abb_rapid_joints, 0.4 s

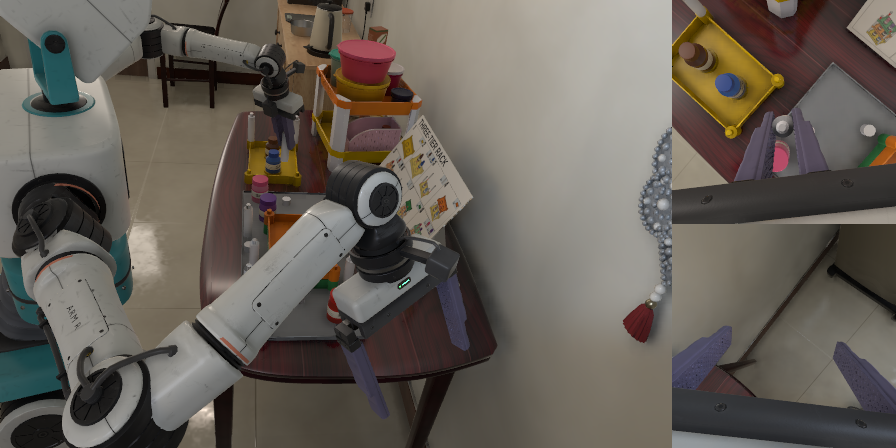R joints 122 85 -91 102 -102 105 -89, 427 -546 1110, 33 -26 -91, -94 -22 -27, 128. L joints 101 49 -102 85 -100 80 68, 595 347 954, 28 16 -95, 51 -86 0, 21. Torso joints 345. Base. Camera 94 -864 1626, 41 71 -58, 90 -42 12
T_ROB_R: MoveAbsJ [122.2,84.7,-91.3,102.1,-101.7,104.7,-89.0], vmax, fine, tool0;
T_ROB_R: g_MoveTo 128.0;
T_ROB_L: MoveAbsJ [101.4,48.6,-101.8,84.6,-99.6,79.8,67.8], vmax, fine, tool0;
T_ROB_L: g_MoveTo 20.8;
Set_torso [344.8];
Set_base [0.0,0.0,0.0];

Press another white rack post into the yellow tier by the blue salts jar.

T_ROB_L: MoveAbsJ [93.2,41.8,-101.4,62.2,-99.4,70.4,54.3], vmax, fine, tool0;
T_ROB_L: g_MoveTo 9.5;
Set_base [0.2,0.0,0.0];
